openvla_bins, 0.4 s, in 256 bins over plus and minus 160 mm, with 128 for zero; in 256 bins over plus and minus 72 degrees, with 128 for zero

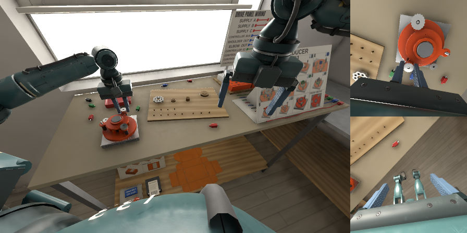R 181 -28 330, 0 73 68, 97 18 -19, 110. L -218 -30 535, 0 73 69, -97 16 -17, 24. Base. Camera 424, 0 -73 -68

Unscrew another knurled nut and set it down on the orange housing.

128 128 128 128 128 128 255 127 128 128 128 70 74 42 128 128 128
